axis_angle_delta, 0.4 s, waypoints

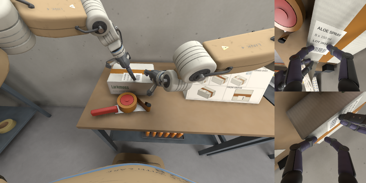R 501 -36 132, 77 27 -58, 19 77 61, 19, tips 0 -17 145, 0 19 147. L 516 60 127, 15 -35 -92, 92 39 0, 35, tips 0 27 147, 0 -25 147. Base. Head 4 48. Camera 103 5 455, 66 5 -75, 7 -100 0

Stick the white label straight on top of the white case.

right position: 0.0 -0.1 -0.4; rotation: -0.78 0.58 0.25 0.4; gripper: 3.4; thumb: 0.0 -1.5 0.3; index: 0.0 0.0 0.0
left position: 0.0 4.6 -0.5; rotation: 0.70 0.70 0.13 0.8; gripper: 3.2; thumb: 0.0 -0.2 0.0; index: 0.0 0.1 0.0
base: 0.0 0.0 0.0
